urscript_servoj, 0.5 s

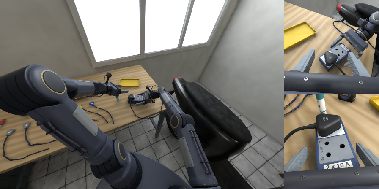R joints -30 99 4 17 40 68 87, 527 337 24, -29 81 -52, 94 34 -1, 106. L joints 47 3 2 116 65 41 64, 444 408 191, 80 -24 -55, -29 -96 1, 72. Torso joints 457. Camera 44 40 672, 62 33 -72, 47 -88 0
servoj([-0.5207, 1.7203, 0.0761, 0.2980, 0.6906, 1.1863, 1.5105]) # right
rq_move(9) # right
servoj([0.8183, 0.0441, 0.0273, 2.0170, 1.1291, 0.7174, 1.1213]) # left
rq_move(88) # left
set_torso([0.457])

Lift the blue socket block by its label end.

servoj([-0.5229, 1.7303, 0.0787, 0.2939, 0.6918, 1.1754, 1.5011]) # right
rq_move(102) # right
